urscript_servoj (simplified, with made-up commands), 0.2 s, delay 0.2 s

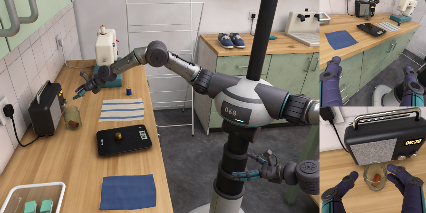R joints 140 35 -41 69 45 -5 49, 369 -609 171, 53 -64 -56, -77 -64 0, 40, tips 0 -26 96, 8 25 97, -8 25 97. L joints 127 56 39 101 6 -55 -6, 332 120 163, -4 -93 -36, -99 0 10, 83, tips 0 50 96, 8 -49 97, -8 -49 97. Torso joints 343. Camera 898 251 671, -68 -53 -51, -61 79 0
right: servoj([2.4350, 0.6063, -0.7079, 1.2021, 0.7817, -0.0912, 0.8607])
right: rq_move(133)
right: set_thumb([0.000, -0.026, 0.096])
right: set_index([0.008, 0.025, 0.097])
right: set_middle([-0.008, 0.025, 0.097])
left: servoj([2.2158, 0.9790, 0.6849, 1.7714, 0.0987, -0.9542, -0.0994])
left: rq_move(0)
left: set_thumb([0.000, 0.050, 0.096])
left: set_index([0.008, -0.049, 0.097])
left: set_middle([-0.008, -0.049, 0.097])
set_torso([0.343])

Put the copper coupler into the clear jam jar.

right: servoj([2.5772, 0.5440, -0.7435, 1.3690, 0.7651, -0.0437, 0.8342])
right: rq_move(20)
right: set_thumb([0.000, -0.046, 0.096])
right: set_index([0.008, 0.044, 0.097])
right: set_middle([-0.008, 0.045, 0.097])
